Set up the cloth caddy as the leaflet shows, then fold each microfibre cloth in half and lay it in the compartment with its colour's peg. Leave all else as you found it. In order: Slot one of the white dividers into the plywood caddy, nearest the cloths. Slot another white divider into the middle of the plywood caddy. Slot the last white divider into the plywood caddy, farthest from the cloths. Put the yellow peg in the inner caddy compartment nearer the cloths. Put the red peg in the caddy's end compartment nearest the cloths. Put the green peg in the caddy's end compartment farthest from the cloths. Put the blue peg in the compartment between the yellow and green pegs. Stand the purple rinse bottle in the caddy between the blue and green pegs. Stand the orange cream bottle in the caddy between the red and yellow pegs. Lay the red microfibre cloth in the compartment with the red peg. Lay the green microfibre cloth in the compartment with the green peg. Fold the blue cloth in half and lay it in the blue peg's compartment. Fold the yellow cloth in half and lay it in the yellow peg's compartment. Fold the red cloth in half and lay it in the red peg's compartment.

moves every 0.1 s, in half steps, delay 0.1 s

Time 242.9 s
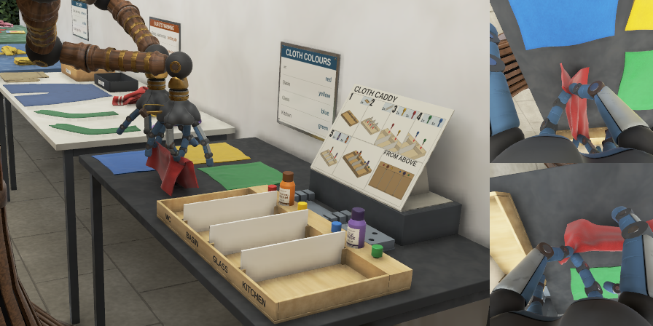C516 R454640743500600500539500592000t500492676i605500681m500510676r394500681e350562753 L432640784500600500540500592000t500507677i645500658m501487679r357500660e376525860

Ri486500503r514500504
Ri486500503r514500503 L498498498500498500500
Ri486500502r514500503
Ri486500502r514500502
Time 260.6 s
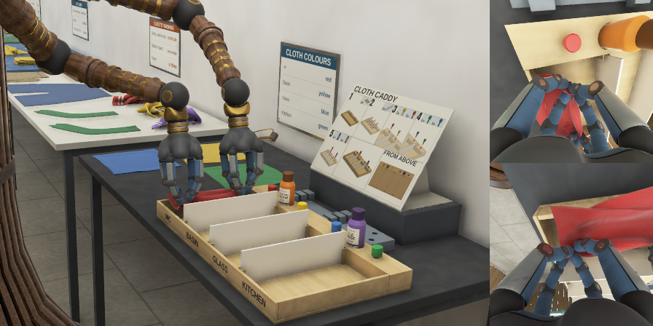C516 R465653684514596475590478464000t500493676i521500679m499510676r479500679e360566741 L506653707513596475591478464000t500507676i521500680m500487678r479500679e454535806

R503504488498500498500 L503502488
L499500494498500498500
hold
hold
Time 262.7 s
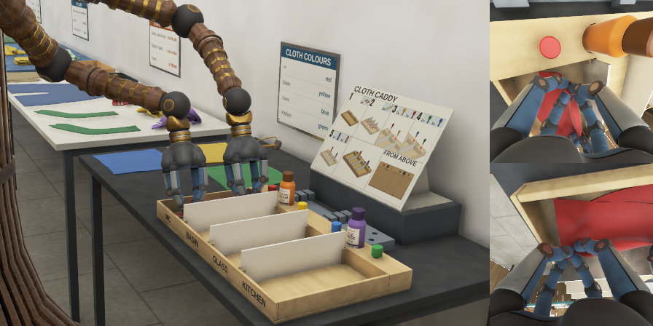C516 R469657676518593468589471465000t500492676i521500679m499510676r479499679e361571738 L510657699517593468590472466000t500507676i521500680m500487678r479500679e453541802

R503504492498500498500 L503504490
R501506492498500498500 L501506492498500498500
R501506492498500498500 L501506492496500498500
R501506492496500498500 L501506492
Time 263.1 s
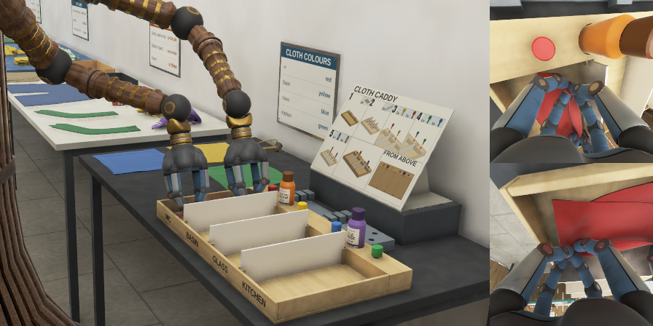C516 R470658674519592466589470466000t500492676i521500679m499510676r479499679e362572736 L511658697519592466589470466000t500507676i521500680m500487678r479500679e453543801

R501508494496500498500 L499506492498500498500
R501508494498500496500 L499506494496500496500
R499506494 L500506496
R498504496498500498500 L500506496
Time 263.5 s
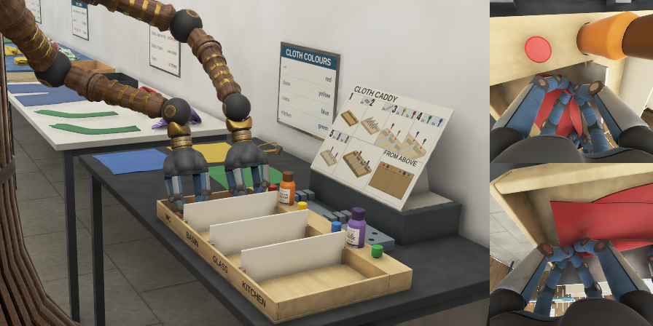C516 R471660673520591464588467467000t500492676i521500679m499510676r479499679e361574735 L512660696520591464589467467000t500507676i521500680m500487678r479500679e452545801

hold
hold
R498500498
hold
hold
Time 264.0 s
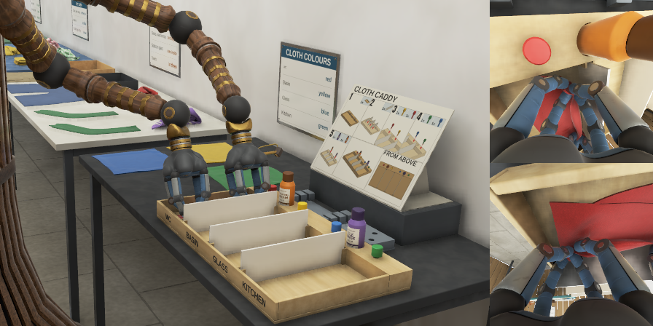C516 R471661673521590463588466467000t500492676i521500679m499510676r479499679e360575735 L512661695520591463589467467000t500507676i521500680m500487678r479500679e452546800

Rt500498498m501502500
Rt500493500m501508503
Rt500493500
Rt500490502
Rt500488503
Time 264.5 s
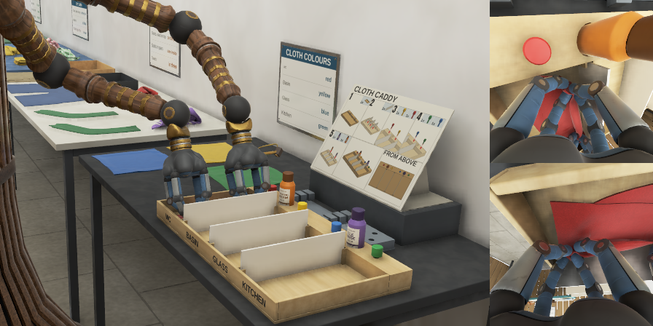C516 R471661673521590463588466467008t500487675i520500679m500515678r480499679e360575735 L512661695520591463589467467000t500507676i521500680m500487678r479500679e452546800

Rt500488503
hold
hold
hold
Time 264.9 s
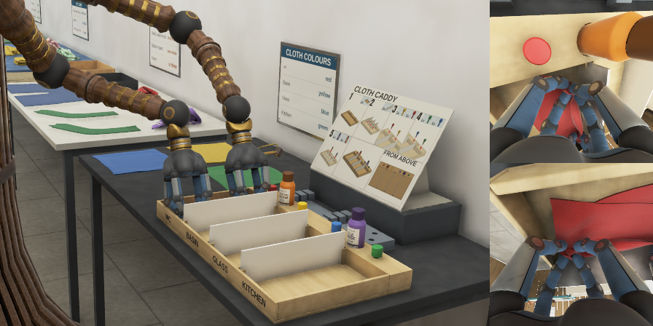C516 R471661673521590463588466467024t500474679i520500679m500517679r480499679e360575735 L512661695520591463589467467000t500507676i521500680m500487678r479500679e452546800

hold
Lt500511503m500493501
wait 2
Lt500504501m500493500
Lm500493500
